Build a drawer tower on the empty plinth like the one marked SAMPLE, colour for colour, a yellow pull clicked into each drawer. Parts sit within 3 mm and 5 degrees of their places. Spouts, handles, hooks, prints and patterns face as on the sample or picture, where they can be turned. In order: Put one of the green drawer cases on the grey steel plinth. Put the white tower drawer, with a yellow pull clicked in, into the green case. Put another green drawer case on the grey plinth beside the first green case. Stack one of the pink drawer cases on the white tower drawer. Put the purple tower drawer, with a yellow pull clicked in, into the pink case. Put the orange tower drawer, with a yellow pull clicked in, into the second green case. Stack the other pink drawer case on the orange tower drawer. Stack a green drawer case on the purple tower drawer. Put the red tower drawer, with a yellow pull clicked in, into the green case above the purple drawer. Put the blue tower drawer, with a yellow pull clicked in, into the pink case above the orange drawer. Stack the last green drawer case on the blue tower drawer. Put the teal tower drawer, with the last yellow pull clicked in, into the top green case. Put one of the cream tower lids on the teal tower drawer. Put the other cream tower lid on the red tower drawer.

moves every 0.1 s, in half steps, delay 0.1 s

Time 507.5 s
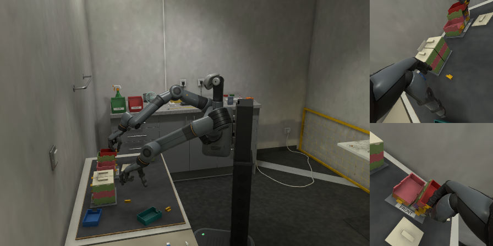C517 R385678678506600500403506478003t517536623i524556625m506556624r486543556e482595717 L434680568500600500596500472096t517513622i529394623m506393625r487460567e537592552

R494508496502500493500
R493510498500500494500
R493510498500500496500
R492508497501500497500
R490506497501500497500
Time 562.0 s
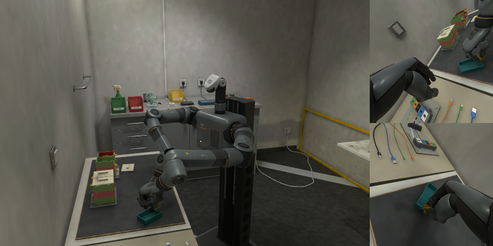C517 R462701555509599509430513430003t516536623i524554624m506556624r486543556e451618652 L464667498491599508592511462019t517471623i525436625m506436625r487460567e559628535

R507506497499514503500
R506508498501512502500
R502506499501508502500
R498506501
R496506501
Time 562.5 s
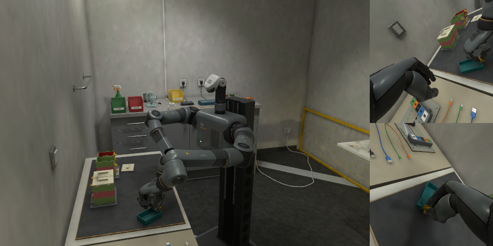C517 R463702555508599508423511437003t516536623i524554624m506556624r486543556e452620649 L464667498491599508592511462019t517471623i525436625m506436625r487460567e559628535

R497506499
R497504499t507533484
R498504501
R498506501
R501508502
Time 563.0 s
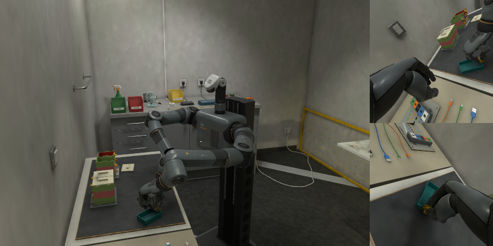C517 R462704555508599508423511437003t516536623i524555624m506556624r486543556e452621649 L464667498491599508592511462019t517471623i525436625m506436625r487460567e559628535

R503506501
hold
hold
hold
R500504500
R500508500
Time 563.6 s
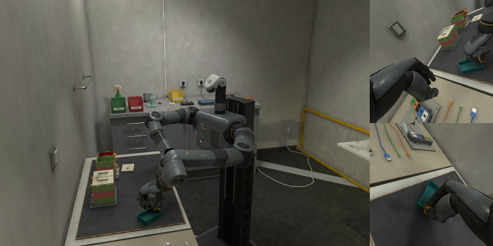C517 R463705555508599508423511437003t516536623i524555624m506556624r486543556e452621649 L464667498491599508592511462019t517471623i525436625m506436625r487460567e559628535

R500512500
R500512500
R500512500
R500512500
R498512501
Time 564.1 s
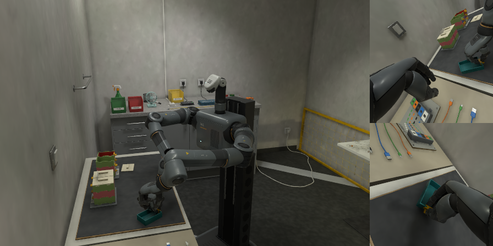C517 R462707555508599508423511437003t516536623i524554624m506556624r486543556e453623648 L464667498491599508592511462019t517471623i525436625m506436625r487460567e559628535

hold
hold
R500498500
R498482501
R497456503e498470505
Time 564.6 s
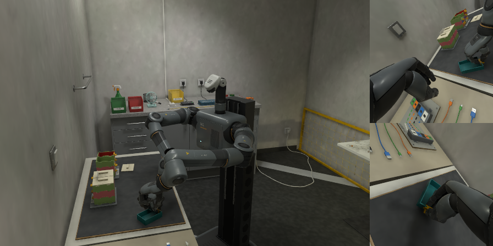C517 R463707555508599508423511437003t516536623i524555624m506556624r486543556e453623648 L464667498491599508592511462019t517471623i525436625m506436625r487460567e559628535

R494436511500502500500
R482428526501504502500
R468434545501508502500
R455440560501510502500
R448446570501512502500e473456568
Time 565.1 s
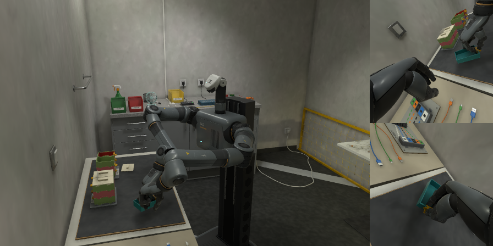C517 R457691562507599508420510441003t516536623i524555624m506556624r486543556e449614655 L464667498491599508592511462019t517471623i525436625m506436625r487460567e559628535

R444450576501512502500e477458573
R442452578503512503500e480464576
R442456578503512503500e485470577
R442456578503514503500e488472580
R441458579503514503500e492476580
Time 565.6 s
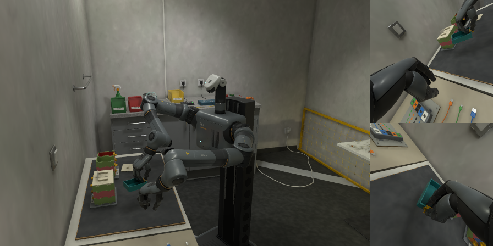C517 R442678582505600508414509450003t516536623i524555624m506556624r486543556e443604675 L464667498491599508592511462019t517471623i525436625m506436625r487460567e558628535

R441458579503514501500e497478581
R443462580503514501500e501484579
R441462581501512504500e506486577
R439466581501512504500
R439472581503514503500
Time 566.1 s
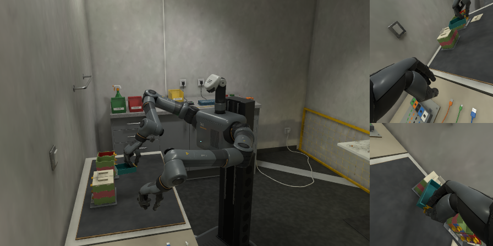C517 R426667604504600508408507461003t516536623i524555624m506556624r486543556e442598697 L464667498491599508592511462019t517471623i525436625m506436625r487460567e559628535

R440478583503514503500
R438482584503514503500
R438494584503514501500e518504562
R438506584503514501500e517506556
R438512582503514503500e516512552
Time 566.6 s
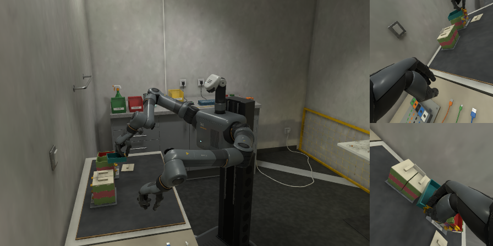C517 R410663626504599510404506474003t516536623i524555624m506556624r486543556e446599717 L464667498491599508592511462019t517471623i525436625m506436625r487460567e559628535

R438516584503514503500e517516549
R439520581503514503500e517514545
R442520578501514504500
R451518568501512504500
R461516554503510501500
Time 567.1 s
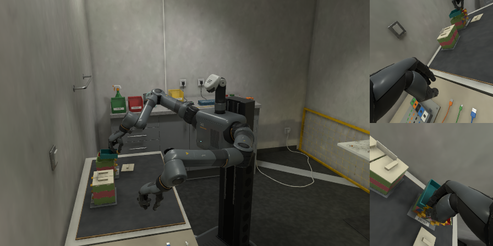C517 R394668648503599511401504486003t516536623i524555624m506556624r486543556e451603729 L464667498491599508592511462019t517471623i525436625m506436625r487460567e559628535

R470514538503506501500
R480510527501504502500
R491506514
hold
R500498500
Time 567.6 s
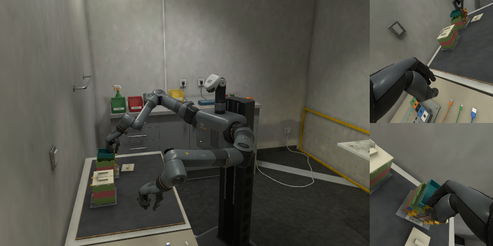C517 R388671656502599512400504491003t516536623i524555624m506556624r486543556e453605733 L464667498491599508592511462019t517471623i525436625m506436625r487460567e559628535

hold
hold
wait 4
R497510499500498500500
R495520498500496500500
R496522500
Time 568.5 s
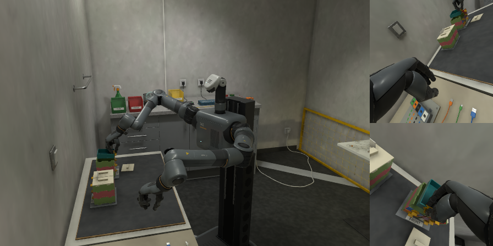C517 R387672656502599512401503490003t516536623i524555624m506556624r486543556e452605733 L464667498491599508592511462019t517471623i525436625m506436625r487460567e559628535

R500518500
R503512497
R502504493498500501500
R500502496493498498500t507534483i499486494
R499504503486498497500
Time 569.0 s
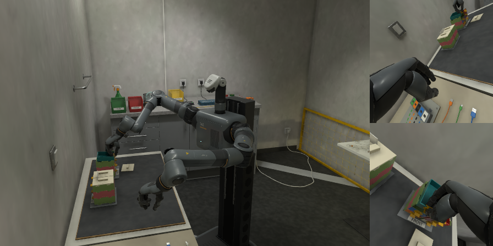C517 R387675655502599511401503489003t516536623i524555624m506556624r486543556e451606732 L464667498491599508592511462019t517471623i525436625m506436625r487460567e559628535

R501504508484500498500
R504504509486500497500
R509504507
R517502504497500499500
R514500503
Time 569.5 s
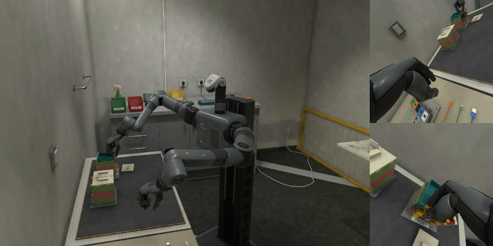C517 R389677656505600501401505487003t517536623i524555624m506556624r486543556e454607737 L464667498491599508592511462019t517471623i525436625m506436625r487460567e559628535

hold
hold
hold
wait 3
R500502500
R500508500499500498500
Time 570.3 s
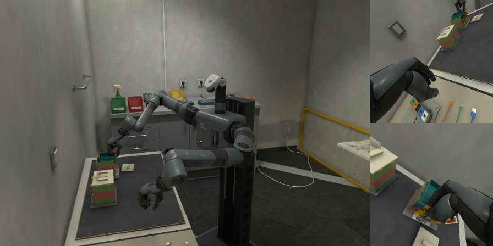C517 R390677656505600501401505488003t517536623i524555624m506556624r486543556e455607738 L464667498491599508592511462019t517471623i525436625m506436625r487460567e559628535

R500512500499498498500
R498512501500498496500
R496510500500500496500
R493508498500500496500
R493508498502500493500
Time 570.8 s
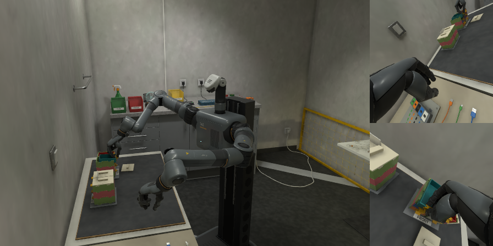C517 R389679656508600501401508487003t517536623i524555624m506556624r486543556e454607737 L464667498491599508592511462019t517471623i525436625m506436625r487460567e559628535

R493508498
R491508499501500497500
R491508499501500497500
R490506497500500496500
R492506497
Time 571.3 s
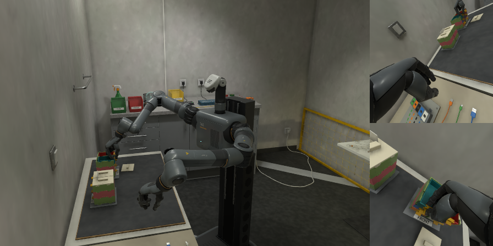C517 R387682656512599502402512487003t517536623i524555624m506556624r486543556e452607734 L464667498491599508592511462019t517471623i525436625m506436625r487460567e559628535

R493506498
Re498496494
hold
hold
R500500500
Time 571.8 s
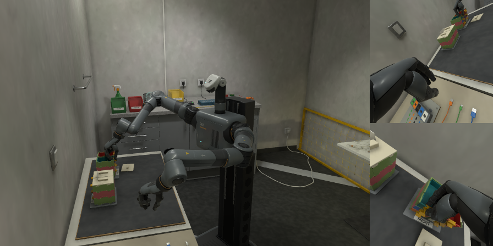C517 R386683655513599502402513487003t517536623i524555624m506556624r486543556e451607732 L464667498491599508592511462019t517471623i525436625m506436625r487460567e559628535

Rt506531486i499487494m500488494
Rt503515495i500494498m500494498
R500498500t500499500i500501500m500500501
Rt500499500m500501500
Rt500498500i500502500m500502500
Rt500499500i500502500m500502499
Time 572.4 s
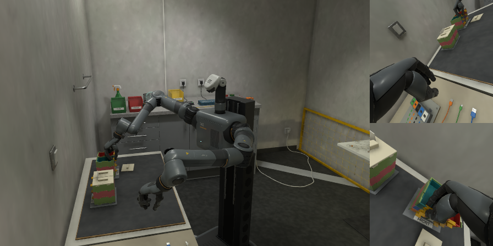C517 R386683655513599502402513487007t516533624i524556625m506557625r486543556e451607732 L464667498491599508592511462019t517471623i525436625m506436625r487460567e559628535

Rt500497500i500504500m500504500
Rt500494500i501508500m500508500r500498504
Rr500497506
Rr500498507
Rt500499500i500502500r500499506
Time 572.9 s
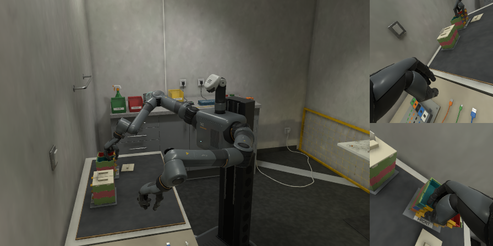C517 R386683655513599502402513487021t516528624i525564625m506565624r487540561e451607732 L464667498491599508592511462019t517471623i525436625m506436625r487460567e559628535

Ri500501500r500500504
Rr500500503
hold
hold
R500486500
R501472504
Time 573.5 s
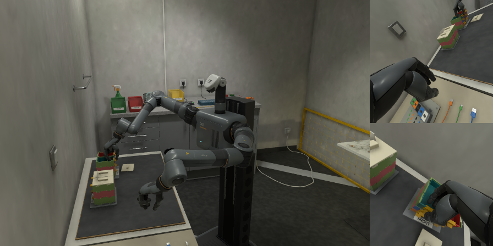C517 R386683655513599502402513487022t516527624i525566625m506566624r487540567e451607732 L464667498491599508592511462019t517471623i525436625m506436625r487460567e559628535

R510462515499500503500
R519462531500502504500t500497500i500503500m500503500
R530474555500502506500i500504500
R538492571499502509500m500503500
R543516578499504509500
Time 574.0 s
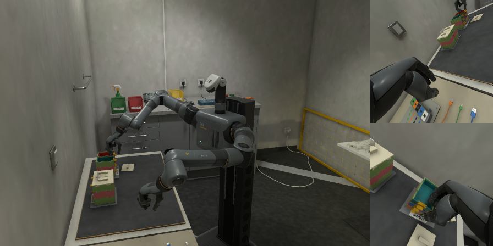C517 R389675662510600501401510488026t516525624i525568625m506568624r487540567e458606740 L464667497491599508592511462019t517471623i525436625m506436625r487460567e559628535

R542538576499504509500
R535558564498502507500
R528570551498502507500
R521570537
R514560525501500502500
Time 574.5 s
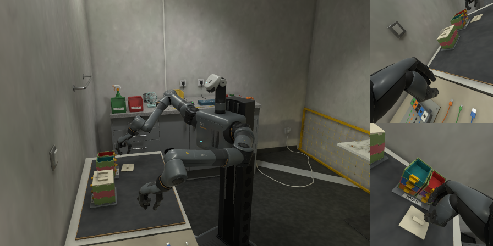C517 R399686680501600500400501490029t516524624i526570625m506570624r487540567e473609754 L464667498491599508592511462019t517471623i525436625m506436625r487460567e558628535

R508546514
R505534509
R502518506
R501506502
hold
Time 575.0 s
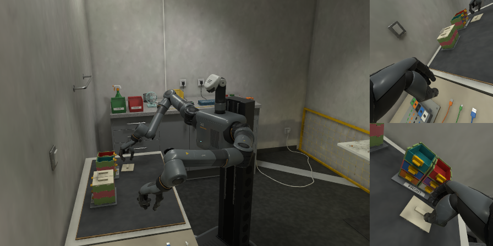C517 R401697684501600500400501490029t516524624i526570625m506570624r487540567e473609754 L464667498491599508592511462019t517471623i525436625m506436625r487460567e559628535

hold
hold
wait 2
R497510499499502503500
R497522497
R497534499
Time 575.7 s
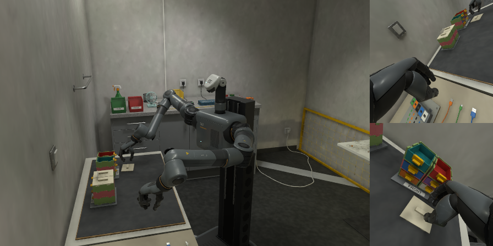C517 R401699684500600500400500491029t516524624i526570625m506570624r487540567e472609754 L464667498491599508592511462019t517471623i525436625m506436625r487460567e559628535

R497536499
R499536498
R500530500t501504500i500497500m500498500
R501522502t501506500i500495500m500495500
R500516500
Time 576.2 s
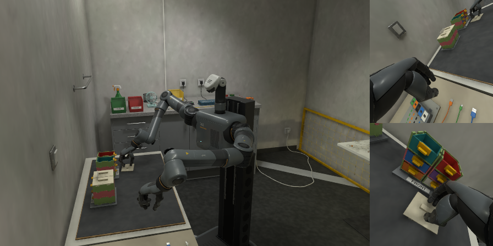C517 R400708684500600500400500491026t517526624i525568625m506569624r487540567e467611751 L464667498491599508592511462019t517471623i525436625m506436625r487460567e559628535

Rt500504500i500495500m500495500
R500502500t500504500i500495500m500495500
Rt500504500i500495500m500495500
Rt500505500i500495500m500495500
Rt500505500m500499500
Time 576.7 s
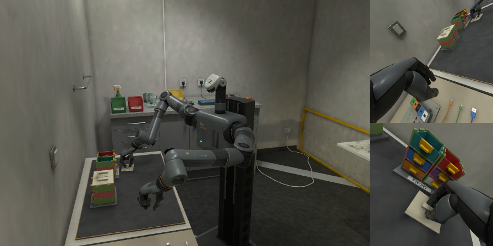C517 R401709683500600500400500491013t517531624i525561625m506561625r487540567e466611750 L464667498491599508592511462019t517471623i525436625m506436625r487460567e559628535

Rt500503500i500500499m500501500
Rt501513496i499494498m500494497r500500499
Rt503524490i499487495m500487494r500500497
Rt504532485i499482493m500483492
Rr500500497
Ri499482493r500500497
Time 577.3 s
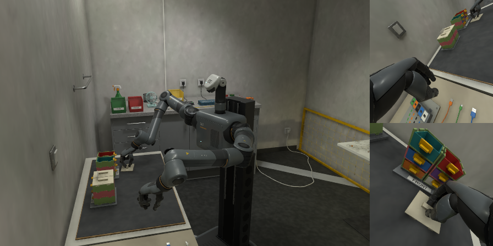C517 R400709683500600500400500491008t516535623i525560624m506559624r487540564e466611750 L464667498491599508592511462019t517471623i525436625m506436625r487460567e559628535

Rr500500497
R501500502r500500497
R501488502
R500472500r500501497
R499446498
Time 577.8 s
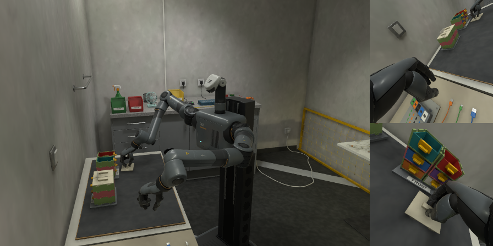C517 R401707684500600500400500491008t516535623i525559625m506560624r487540560e467611750 L464667498492599508592511462019t517471623i525436625m506436625r487460567e559628535

R499426498
R499410496500504500500r500501498
R495402493500508500500
R492402490500512500500
R490408487502516499500e504502505
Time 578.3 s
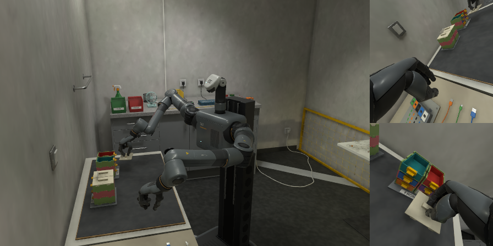C517 R400686683499600499400499495008t516535623i525559625m506560624r487542556e475608755 L464667498491599508592511462019t517471623i525436625m506436625r487460567e559628535

R485426482502524499500
R481448478500530500500
R479470474500534500500
R478482472502536499500
R477490473503538501500
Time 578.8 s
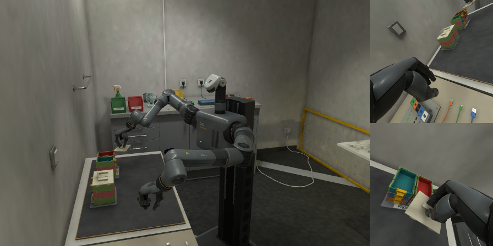C517 R395671677500600500402500520008t516535623i525559625m506560624r487542556e469608751 L464667498491599508592511462019t517471623i525436625m506436625r487460567e559628535

R477492475501538502500
R479494474500538500500
R479496474500538500500
R477498475501536502500t506531486r500501500
R477498473501536502500
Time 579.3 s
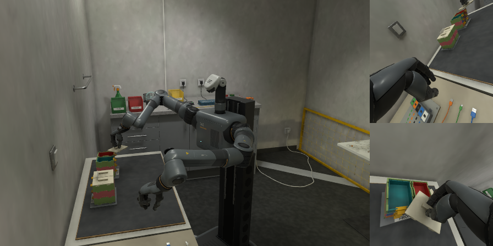C517 R389669670500600500416500553008t516535623i525559625m506560624r487542556e456606738 L464667498491599507592511462019t517471623i525436625m506436625r487460567e559628535

R479500474500538500500e463492439
R479502474500538500500
R479500474501536502500
R479502474502536499500
R479504474502536499500
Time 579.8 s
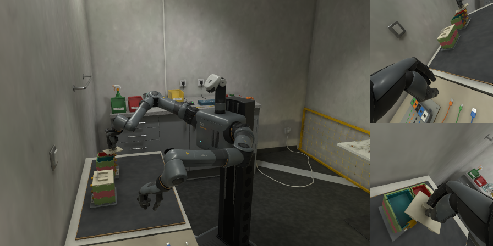C517 R383669663499600500439499579008t517535623i525559625m506559624r486543556e446605722 L464667498491599507592511462019t517471623i525436625m506436625r487460567e559628535

R479506474501536502500
R479508474501536502500
R480508476500534500500
R483508479500530500500
R486508482501524502500e493506453
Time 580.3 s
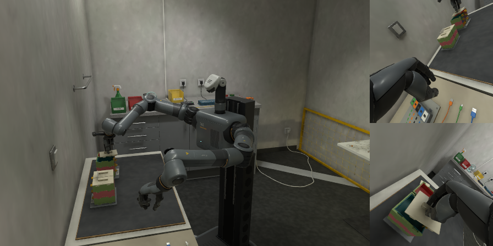C517 R378671656500600501468499595008t517535623i525559625m506559624r486543556e440608705 L464667498491599507592511462019t517471623i525436625m506436625r487460567e559628535

R490508487499518503500
R493506492498512501500
R497504497500506500500
hold
hold
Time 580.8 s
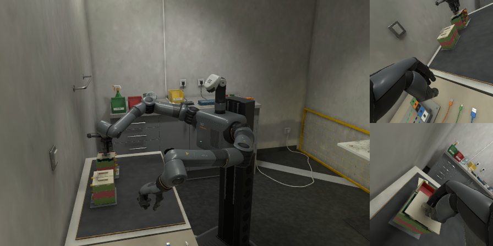C517 R376673654499600500480499598008t517535623i525559625m506559624r486543556e439610697 L464667498491599508592511462019t517471623i525436625m506436625r487460567e559628535

hold
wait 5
R496502500499500498500
R492508501499498498500
R489512500
R489512500499498498500
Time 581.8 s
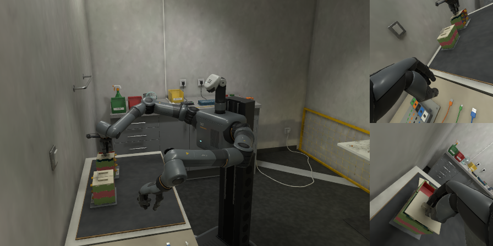C517 R374674654500600500479500598008t517535623i525559625m506559624r486543556e438611697 L464667498491599508592511462019t517471623i525436625m506436625r487460567e559628535

R494508500
R498506501498498501500
R500506500
R500508500
R502508499
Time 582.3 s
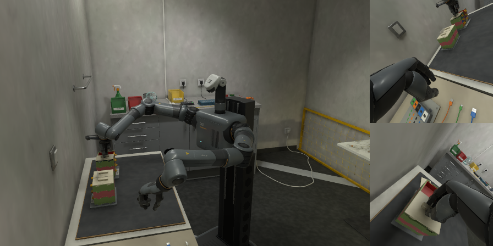C517 R373677654501600499478501598008t517535623i525559625m506559624r486543556e438612696 L464667498491599508592511462019t517471623i525436625m506436625r487460567e559628535

R500506500
R500506500
R500508500
hold
Rt504531485m500485493
hold
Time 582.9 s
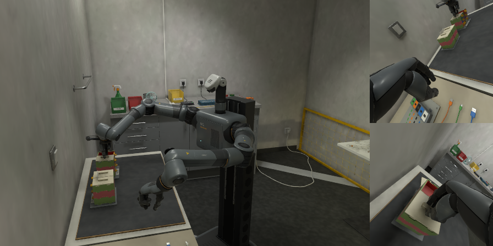C517 R373677654500600499478501598008t517535623i525559625m506559624r486543556e438613696 L464667498491599508592511462019t517471623i525436625m506436625r487460567e559628535

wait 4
R500502500
R500498500
R498494501
R498492501
R498496501
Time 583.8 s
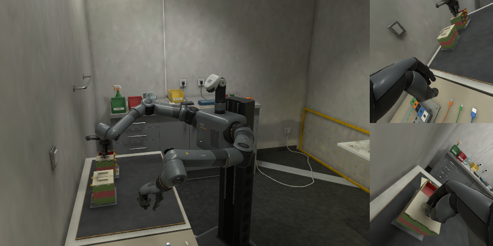C517 R373677654500600499478501598008t516535623i525559625m506559625r486543556e438612696 L464667498492599508592511462019t517471623i525436625m506436625r487460567e559628535

R500502500
R500508500
R500508500
R500506500
R500508500
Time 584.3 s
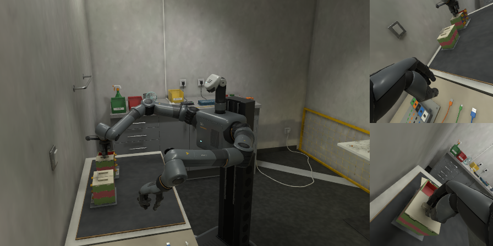C517 R373677654500600499478501598008t516535623i525559625m506559624r486543556e438613696 L464667498491599508592511462019t517471623i525436625m506436625r487460567e559628535

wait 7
R498502501
R498496501
R498488501
R500480500
R502480499
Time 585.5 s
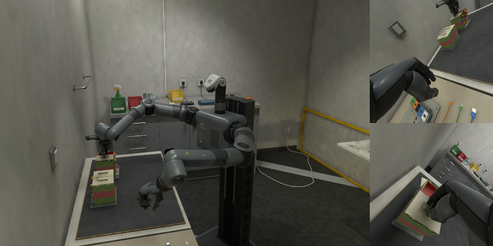C517 R373677654500600499478501598008t516535623i525559625m506559625r486543556e438612696 L464667498492599508592511462019t517471623i525436625m506436625r487460567e559628535

R503484501
R501490502
hold
hold
hold
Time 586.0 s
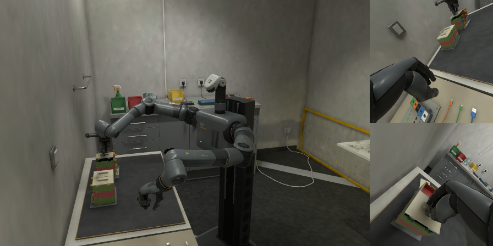C517 R373673654500600499478501598008t516535623i525559625m506559625r486543556e438611696 L464667498491599508592511462019t517471623i525436625m506436625r487460567e559628535

R500500500500486500500
R500500500500468500500
R501498502500446500500e509480546
R501498502500428500500
R501498502500408500500
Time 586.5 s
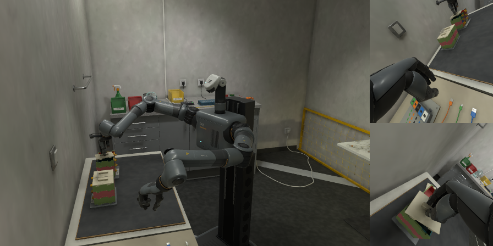C517 R373673654501600500450500587008t516535623i525559625m506559625r486543556e439609702 L464667498492599508592511462019t517471623i525436625m506436625r487460567e559628535

R501500502497396499500
R501502502497390499500
R500500500497388499500e538496588
R502500499498386501500
R502498499498390501500
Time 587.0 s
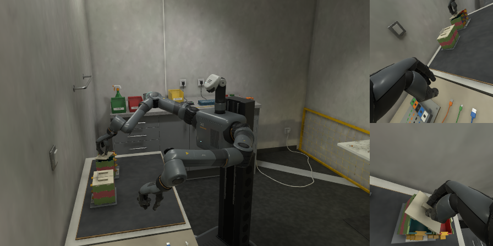C517 R373673654501600501400501507008t516535623i525559625m506559625r486543556e446608725 L464667498491599508592511462019t517471623i525436625m506436625r487460567e558628535

R501498502497404499500
R498498501497414499500t505530486i499482492
R496500501497422499500
R498498501497424499500
R500498500498426501500
